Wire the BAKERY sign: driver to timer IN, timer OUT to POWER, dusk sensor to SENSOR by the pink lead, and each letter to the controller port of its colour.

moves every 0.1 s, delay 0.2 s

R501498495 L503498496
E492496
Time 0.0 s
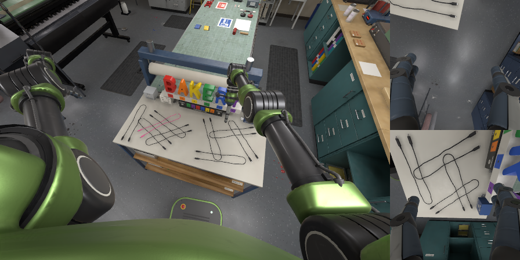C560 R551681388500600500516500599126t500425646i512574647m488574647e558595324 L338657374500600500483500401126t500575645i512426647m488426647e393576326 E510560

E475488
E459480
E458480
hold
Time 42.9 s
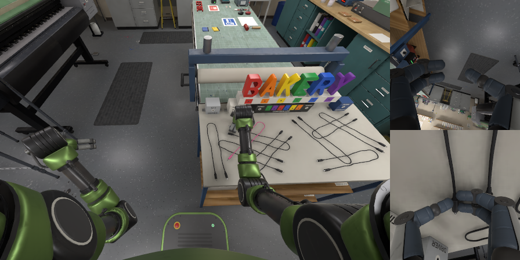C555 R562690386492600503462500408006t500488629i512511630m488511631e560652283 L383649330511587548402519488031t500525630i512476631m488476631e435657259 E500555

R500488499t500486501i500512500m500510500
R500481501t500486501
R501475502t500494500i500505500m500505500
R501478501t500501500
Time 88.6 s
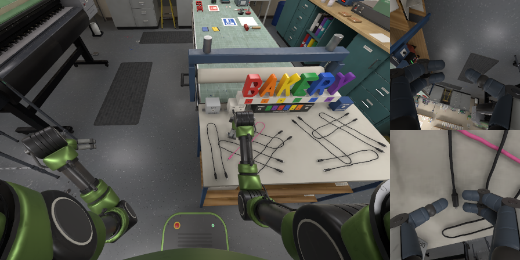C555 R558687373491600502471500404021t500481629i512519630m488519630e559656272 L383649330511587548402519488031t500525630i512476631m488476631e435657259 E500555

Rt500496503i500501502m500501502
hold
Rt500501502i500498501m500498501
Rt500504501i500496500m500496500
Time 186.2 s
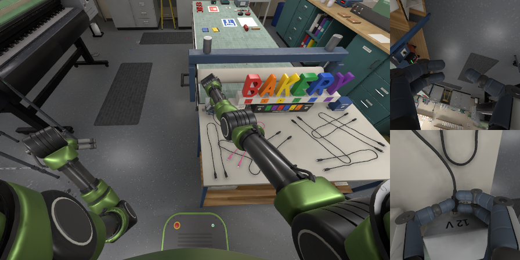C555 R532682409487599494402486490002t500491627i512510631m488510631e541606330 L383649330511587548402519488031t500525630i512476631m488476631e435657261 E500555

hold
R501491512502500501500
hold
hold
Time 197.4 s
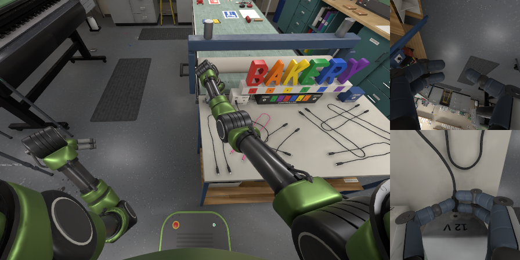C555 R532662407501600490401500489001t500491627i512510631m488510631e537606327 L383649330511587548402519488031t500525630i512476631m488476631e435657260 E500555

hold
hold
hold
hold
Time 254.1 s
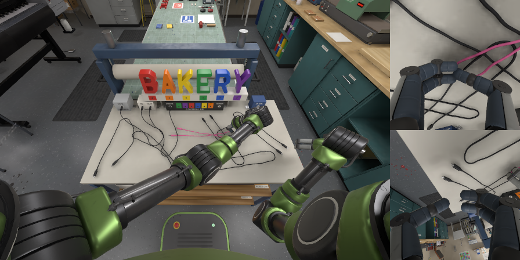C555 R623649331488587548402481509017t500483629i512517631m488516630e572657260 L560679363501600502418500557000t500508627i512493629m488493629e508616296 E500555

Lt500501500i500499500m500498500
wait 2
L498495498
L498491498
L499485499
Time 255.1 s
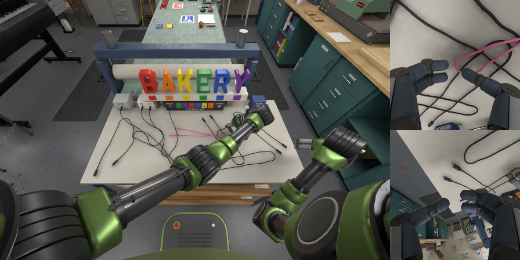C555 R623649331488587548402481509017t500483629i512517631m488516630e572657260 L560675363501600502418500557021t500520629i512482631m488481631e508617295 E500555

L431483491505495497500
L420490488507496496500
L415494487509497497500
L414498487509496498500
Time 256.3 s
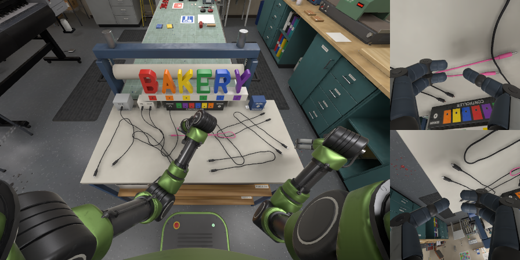C555 R623648332488587548402481509017t500483629i512517631m488516630e572657260 L495669355503598517408496540024t500521630i512480631m488480631e467653273 E500555

L474510498
L490504499496495501500
hold
L499500499
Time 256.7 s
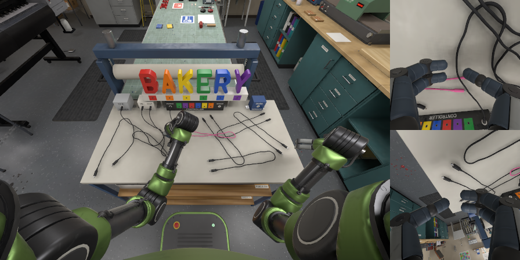C555 R623648332488587548402481509017t500483629i512517631m488516630e573657260 L478674353501599511403498526024t500521630i512480631m488480631e461655271 E500555

L499500499500500500500
hold
hold
L499504496498505500500t500496500i500504500m500504500
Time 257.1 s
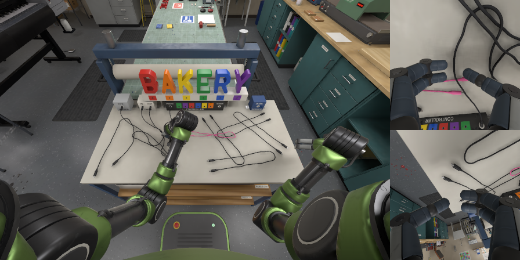C555 R623649332488587548402481509017t500483629i512517631m488516630e572657260 L477675353500600509403498524024t500521630i512480631m488480631e461654272 E500555

L499509494495509500500t500496498i500503499m500503499
L499514493494511500500t500497500i500503500m500503500
L499517493494510500500t500495498i500504499m500504499
L499516495t500490495i500507497m500507497
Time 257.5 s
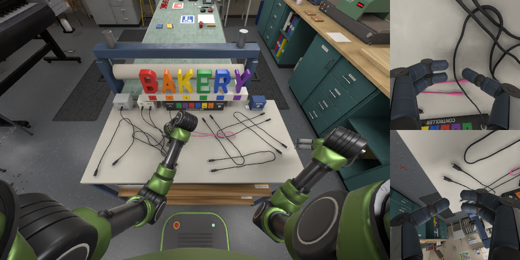C555 R623649332488587548402481509017t500483629i512517631m488516630e572657260 L477676352500600507404498528019t500519629i512482631m488482631e461655271 E500555

L499514497t500498499i500502499m500502499
L499510499t500503502i500498501m500499501
L499506499i500497502
hold
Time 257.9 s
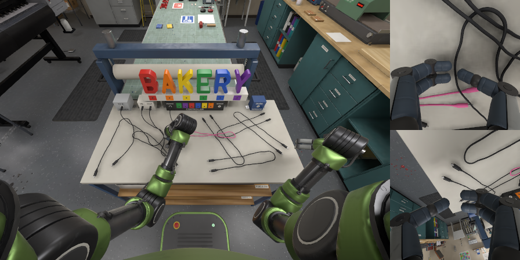C555 R623649332488587548402481509017t500483629i512517631m488516630e572657260 L477681351501600502407500536007t500511626i512487629m488487629e460655269 E500555

hold
Lt500497501i500505500m500505500
L499501499
Lt500496501i500505500
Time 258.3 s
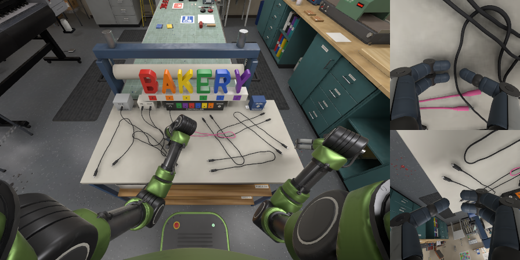C555 R623649332488587548402481509017t500483629i512517631m488516630e572657261 L477682351501600502407500536014t500516628i512485630m488485630e460656269 E500555

Lt500496501i500505500m500505500
Lt500496501i500505500m500505500
Lt500496501i500505500m500505500
Lt500496501i500505500m500505500
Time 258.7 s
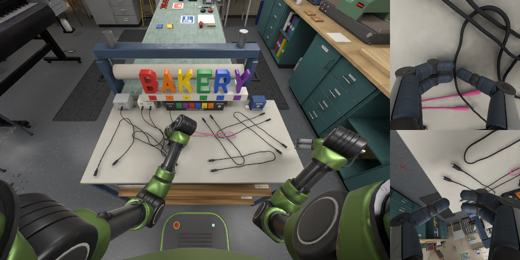C555 R623649332488587548402481509017t500483629i512517631m488516630e572657261 L477682351501600502407500536003t500511629i512491631m488491630e460656269 E500555

Lt500496501i500505500m500505500
Lt500496501i500505500m500505500
Lt500499500i500503499m500503499
Lt500493496i500506496m500506496
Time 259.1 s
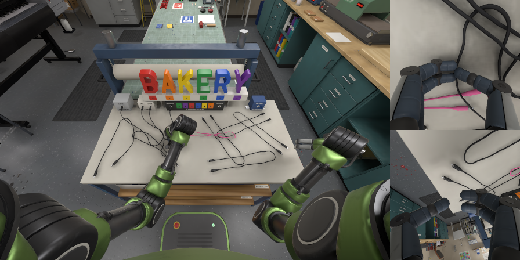C555 R623649332488587548402481509017t500483629i512517631m488516630e572657261 L477682351501600502407500536000t500507630i512495632m488495631e460656269 E500555

Lt500487491i500511493m500511493
Lt500483487i500514490m500514490
Li500513491
Lm500513491
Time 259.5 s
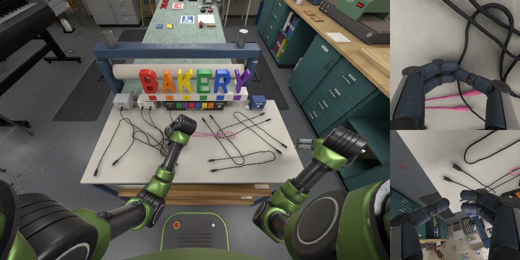C555 R623649332488587548402481509017t500483629i512517631m488516630e572657261 L477682351501600502407500536000t500506629i512496631m488496631e460656269 E500555

hold
hold
hold
hold
L500499499
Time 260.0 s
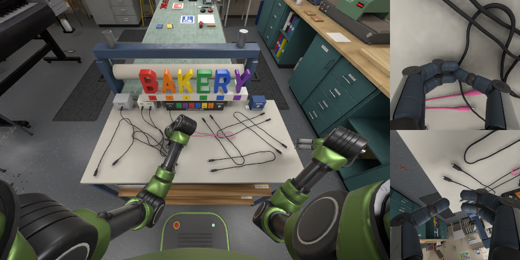C555 R623648332488587548402481509017t500483629i512517631m488516630e572657261 L477682351501600502407500536000t500506628i512496631m488497631e460656269 E500555

hold
hold
hold
L498495499
L497490499
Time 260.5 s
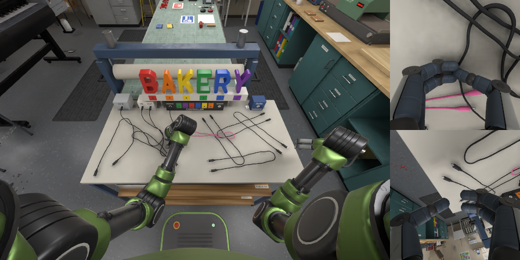C555 R623649332488587548402481509017t500483629i512517631m488516630e572657260 L477682351501600502407500536000t500506628i512496631m488497631e460656269 E500555

L495485499500502500500
L493482499500504500500
L491481500500505500500
L490480500500506500500
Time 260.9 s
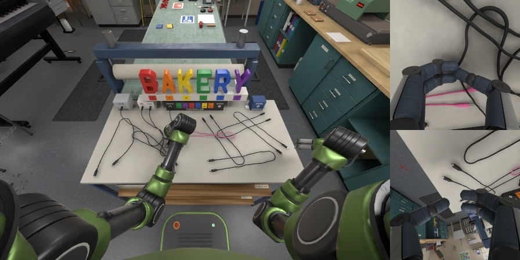C555 R623648332488587548402481509017t500483629i512517631m488516630e572657260 L476680351501600502407500537000t500506628i512496631m488497630e460655269 E500555

L491485500
hold
hold
L499499499
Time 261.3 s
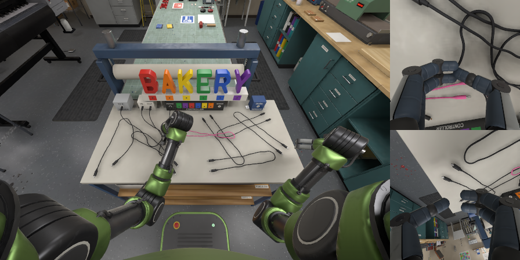C555 R623648332488587548402481509017t500483629i512517631m488516630e572657260 L474674351501600502409500542000t500506628i512496631m488497630e459655270 E500555

hold
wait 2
L493499499
L487499500500499500500
L478500501500496500500
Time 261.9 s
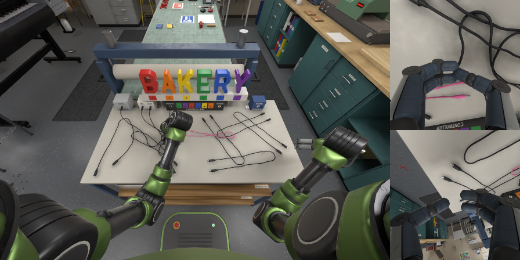C555 R623649332488587548402481509017t500483629i512517631m488516630e572657260 L473674351501600502410500543000t500506628i512496631m488497630e459655270 E500555

L471501502500494500500
L468505503500491500500
L469509504500490500500
L477512503500491500500
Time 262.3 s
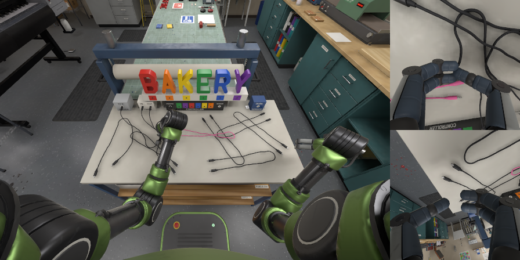C555 R623649332488587548402481509017t500483629i512517631m488516630e572657260 L467674351501600501408500539000t500506628i512496631m488497630e458656270 E500555

L485513502t500485489m500512492
L493510500t500491493i500506495m500506495
Lt500504498i500495498m500494498
Lt500512501i500487500m500486500
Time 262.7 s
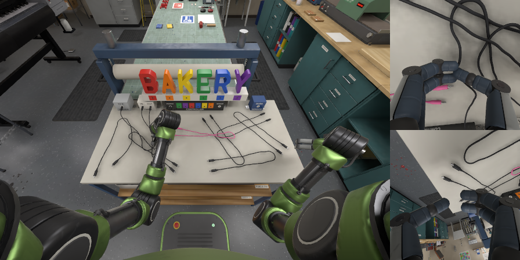C555 R623648332488587548402481509017t500483629i512517631m488516630e572657260 L460678353501600501405500531000t500506628i512496631m488497630e456656270 E500555

Lt500515502i500485501m500485501
hold
Lt500505501i500495501m500495501
Li500499500
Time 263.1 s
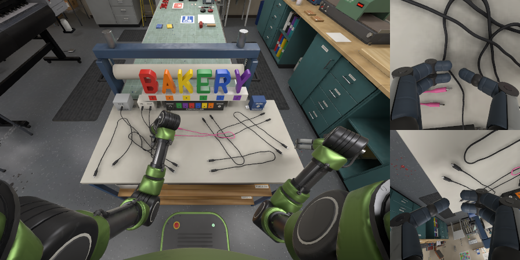C555 R623648332488587548402481509017t500483629i512517631m488516630e572657260 L460679353501600501405500530015t500517629i512485630m488485630e455656269 E500555

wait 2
L499496500
L499492500
L499486500
L498482499501499500500
L491476497503498499500
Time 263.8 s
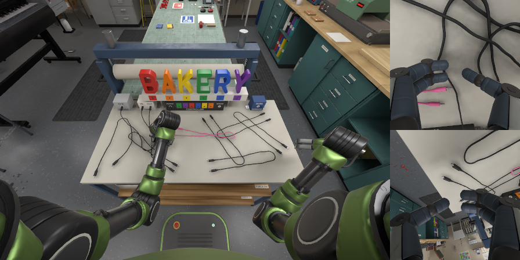C555 R623648332488587548402481509017t500483629i512517631m488516630e572657260 L460678353501600502405500530021t500520630i512482631m488482631e455656270 E500555

L480471495506497498500
L461469492509494497500
L444469488510491495500
L432472485510488494500
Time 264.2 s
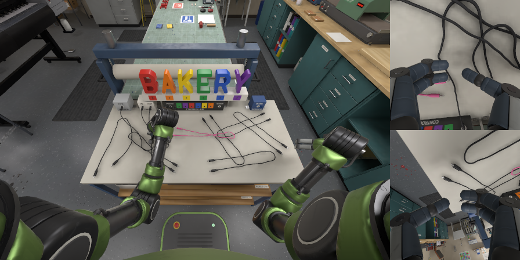C555 R623649332488587548402481509017t500483629i512517631m488516630e572657260 L458671352501600504404500529021t500520630i512482631m488482631e455656271 E500555

L426474484510487493500
L424477483510487494500
L423479482511488494500
L423481481511488495500
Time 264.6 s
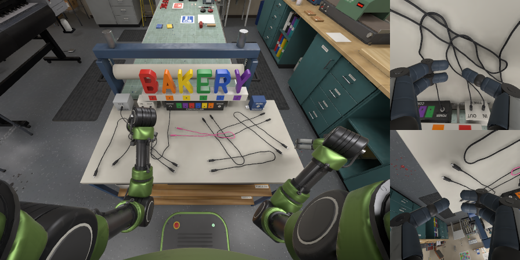C555 R623648332488587548402481509017t500483629i512517631m488516630e573657260 L439662349507599516402504518021t500520630i512482631m488482631e449657267 E500555

L423482480511488495500
L424483478511488495500
L424483477512488495500
L426484474512488495500
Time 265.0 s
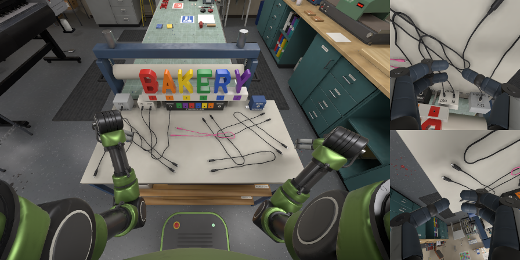C555 R623648332488587548402481509017t500483629i512517631m488516630e573657260 L415656344510595528401509506021t500520630i512482631m488482631e443657264 E500555

L430486472512488495500
L443489471510490496500
L459492472507492497500
L476495480505495498500
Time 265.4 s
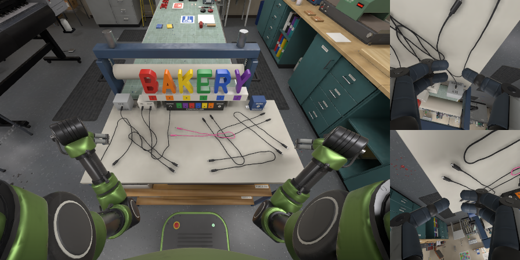C555 R623648332488587548402481509017t500483629i512517631m488516630e573657261 L392651336512590542401515495021t500520630i512482631m488482631e437657262 E500555

hold
L496499495501499500500
hold
hold
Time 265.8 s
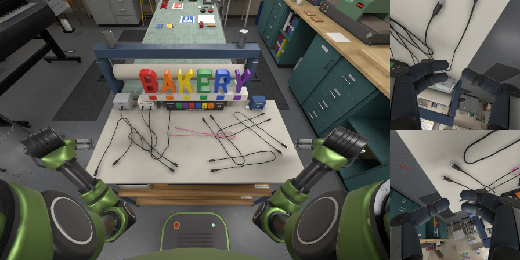C555 R623648332488587548402481509017t500483629i512517631m488516630e573657261 L381649330512587549402519489021t500520630i512482631m488482631e434657260 E500555

hold
hold
hold
L502500499
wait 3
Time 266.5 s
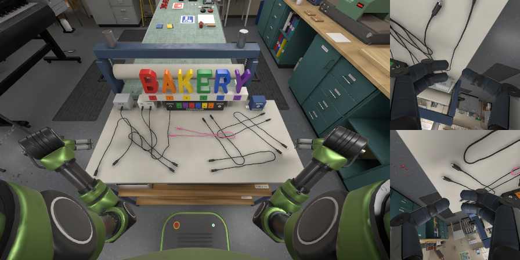C555 R623648332488587548402481509017t500483629i512517631m488516630e573657261 L381649329511587549402519489021t500520630i512482631m488482631e434657259 E500555

L500499499
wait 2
R488498503499495499500t500492500i500507499m500508500
R473497508498490498500
R454498515496485497500
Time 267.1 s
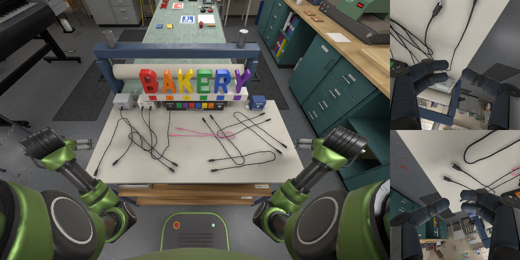C555 R623648332488587548402481509017t500482629i512517631m488517630e573657261 L381649329511587549402519489021t500520630i512482631m488482631e434657259 E500555

R439500520496482496500i500503500
R430502523495480495500m500501500
R426504524496479495500
R425506524496479495500
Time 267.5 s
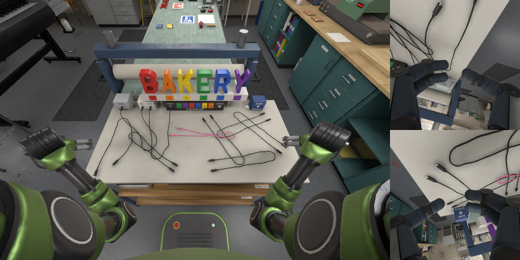C555 R609648337484589542401485495032t500475630i512523630m488524630e570658261 L381649329511587549402519489021t500520630i512482631m488482631e434657259 E500555

R424507524496479496500
R424508524496479496500
R424508525496480496500
R425508525496480495500
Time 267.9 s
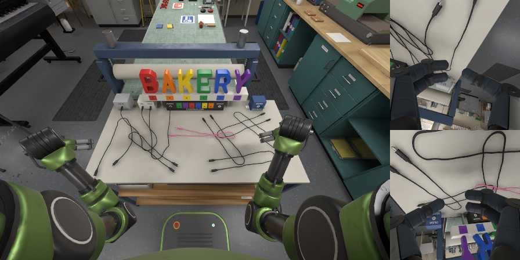C555 R585650344481592533404490473032t500475630i512524630m488524630e564658261 L381649329511587549402519489021t500520630i512482631m488482631e434657259 E500555

R425509525497480495500
R425509524497480495500
R424509524497479495500
R424509524497479495500
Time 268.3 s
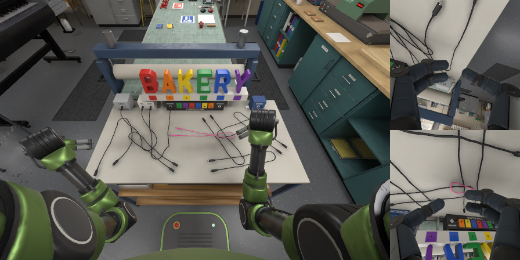C555 R564653351480595526411494456032t500475630i512524630m488524630e559657265 L381649329511587549402519489021t500520630i512482631m488482631e435657259 E500555

R424509524497479495500
R424510524497480495500
R425510524497479495500
R425510524498479495500
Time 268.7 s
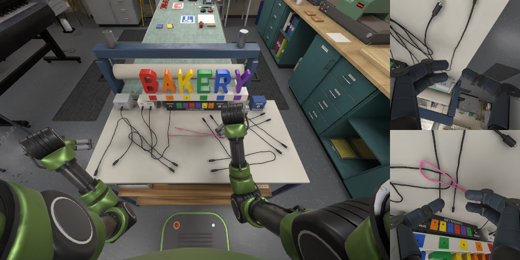C555 R537656359482597517424497435032t500475630i512524630m488524630e553655272 L381649329511587549402519489021t500520630i512482631m488482631e435657259 E500555

R425511524498478494500
R425511524498478494500
R425512525498477494500
R426512524498476494500
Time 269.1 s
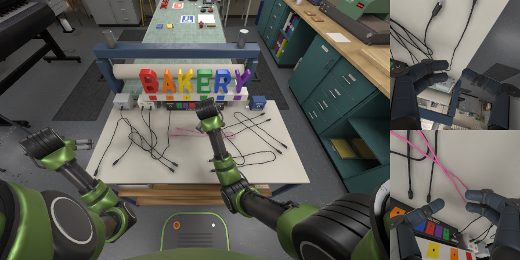C555 R513660367485598510441499419032t500475630i512524630m488524630e544651280 L381649329511587549402519489021t500520630i512482631m488482631e435657259 E500555

R429513523498476494500
R440512519498479495500
R454511515499483496500
R473508509499489498500
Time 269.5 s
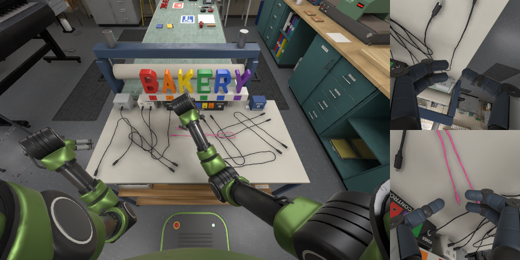C555 R490664374491600504464500407032t500475630i512524630m488524630e533645288 L381649329511587549402519489021t500520630i512482631m488482631e435657259 E500555

R488504504500494499500
hold
hold
hold
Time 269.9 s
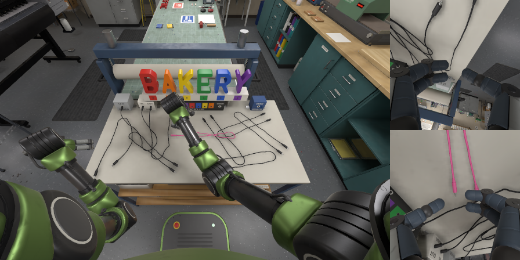C555 R481667377494600501476500403032t500475630i512524630m488524630e527640292 L382649329511587549402519489021t500520630i512482631m488482631e435657259 E500555

hold
hold
R502500500
R503500500
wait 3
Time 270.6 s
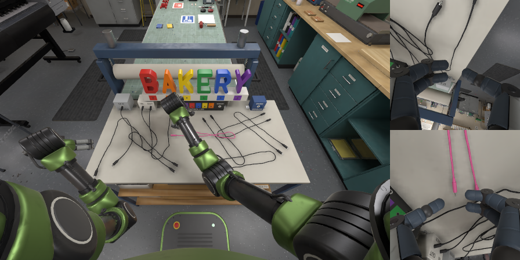C555 R481667377494600502476500403032t500475630i512524630m488524630e527640292 L382649329511587549402519489021t500520630i512482631m488482631e435657259 E500555

hold
R501501499 L501501499
R501508499e500508501 L501508499e499509501
R501516499e500517501 L501516499e499517501
R501522499e500523501 L501522499e499523502
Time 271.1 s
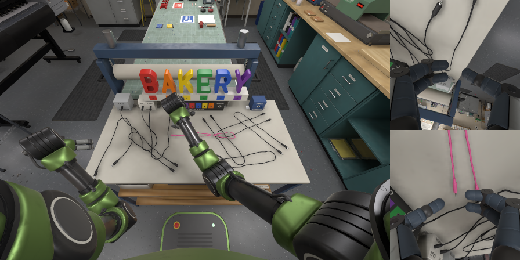C555 R481667378494600502476500403032t500475630i512524630m488524630e527640292 L382649329511587549402519489021t500520630i512482631m488482631e435657259 E500555

R501520499e499521501 L501520499e498522502
hold
L501505499
hold
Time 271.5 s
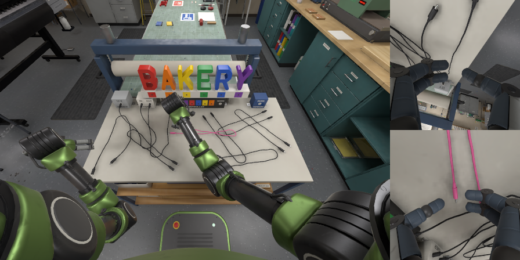C555 R481667378494600502476500403032t500475630i512524630m488524630e527639292 L382649329511587548402519489021t500520630i512482631m488482631e435657259 E500555

R501500499
hold
hold
R501509499t500505500i500495500m500495500
R501517499
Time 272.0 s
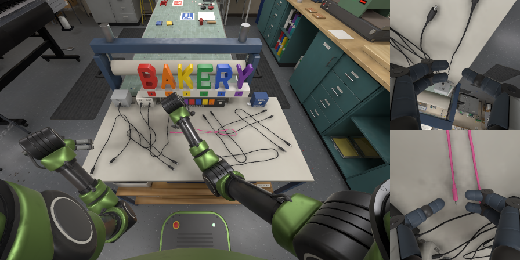C555 R481667378494600502476500403032t500475630i512524630m488524630e527640292 L382649329511587549402519489021t500520630i512482631m488482631e435657259 E500555

R501521498t500505500m500495500
R501518499t500502499i500499500m500499500
R501514499t500505498i500497499m500497499
R501511499t500502499i500499500m500499500
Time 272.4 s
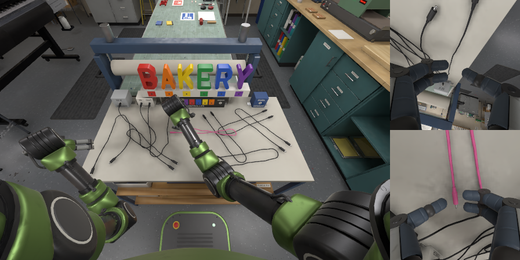C555 R481671378494600502476500403023t500479629i512519630m488520630e527641291 L382649329511587549402519489021t500520630i512482631m488482631e435657259 E500555

R502508498t500505498i500496499m500496499
R502506498t500499502i500500501m500500501
R502506498t500498502
R502507498t500496503
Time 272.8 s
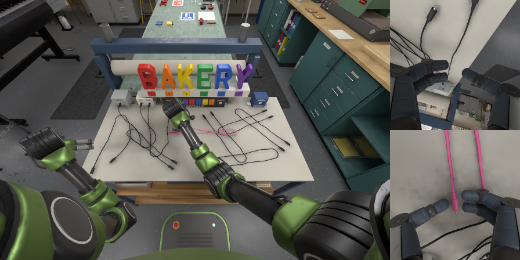C555 R481675378494600502476500403018t500483628i512518630m488518630e528641291 L382649329511587549402519489021t500520630i512482631m488482631e435657259 E500555

Ri500502502
Rt500495503
Rt500495504i500503502
Rt500494504
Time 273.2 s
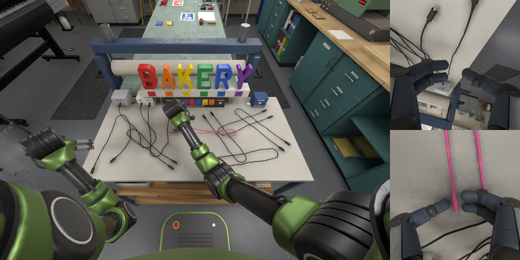C555 R481675378494600503476501403016t500484628i512517629m488518631e528642291 L382649330511587549402519489021t500520630i512482631m488482631e435657260 E500555

R502508498t500493504i500503503
Rt500493505i500504503
Rt500492505m500501500
hold
Rt500491506i500505504
hold
R502509498t500498504i500499503m500496500
R502510498t500502502i500496501m500495500
Rt500503502m500495500
Rt500504501i500496500m500495500
Ri500496501m500495500
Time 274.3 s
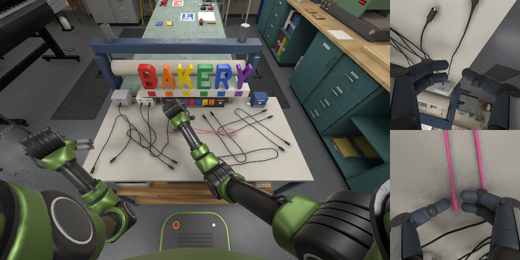C555 R481675378494600503476502403015t500484628i512515630m488516631e528642291 L382649330511587549402519489021t500520630i512482631m488482631e435657260 E500555

Rt500503502i500496501m500495500
Rt500503502m500495500
Rt500498502i500501501m500499500
Rt500500501i500499500m500498498
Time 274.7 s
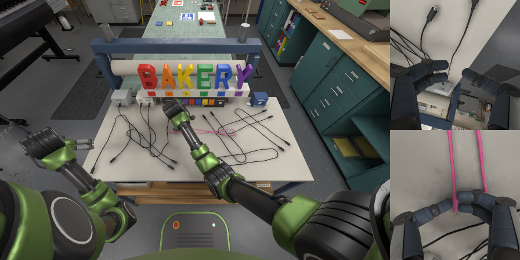C555 R481675378494600503476501403005t500488628i512510629m488511631e528642291 L381649330511587549402519489021t500520630i512482631m488482631e435657260 E500555

Rt500502499i500498499m500497498
Rt500504498i500497499m500495497
hold
hold
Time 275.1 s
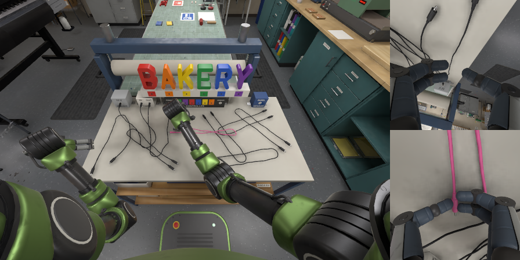C555 R481675378494600503476501403004t500489627i512510629m488510630e528642291 L381649330511587549402519489021t500520630i512482631m488482631e435657260 E500555

hold
R502505498t500502500m500497499
R501502498i500499501
R501499499t500501501
R501496499m500498499
R501496499m500498499
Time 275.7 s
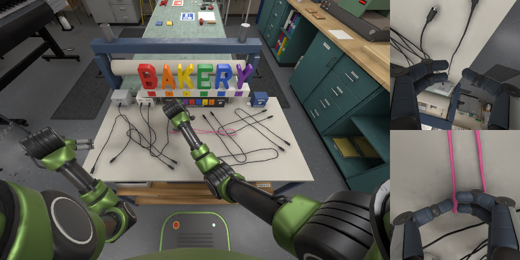C555 R481675378494600502476501403003t500489626i512509628m488510630e528642291 L382649330511587549402519489021t500520630i512482631m488482631e435657259 E500555

Ri500499500
hold
hold
hold
